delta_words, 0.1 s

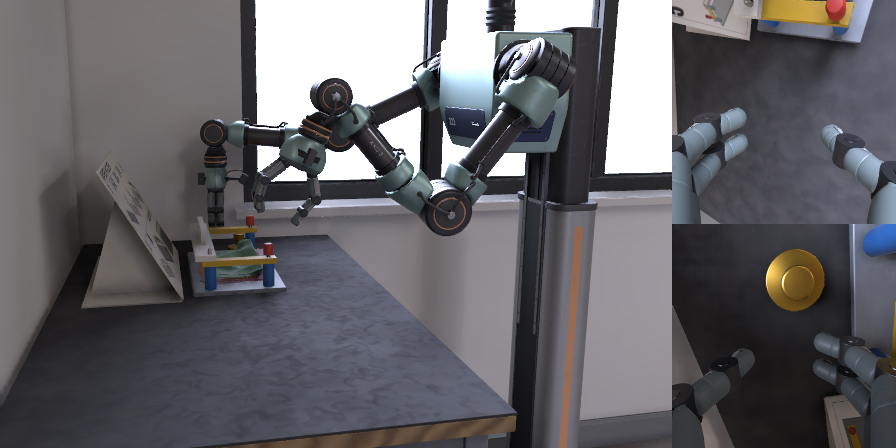R -308 357 1812, 1 100 0, 11 0 -99, 48, tips 0 -33 146, 12 32 147, -12 32 147. L -105 233 1307, -41 91 -5, 85 40 34, 59, tips 0 39 146, 12 -38 146, -12 -38 147. Base. Camera 426, 0 19 98, 100 -1 0

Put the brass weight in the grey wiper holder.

R right 5 down 1 close 7t500503499i500498499m500498500 L right 0 open 1t500500500i500500500m500500500 B500500500
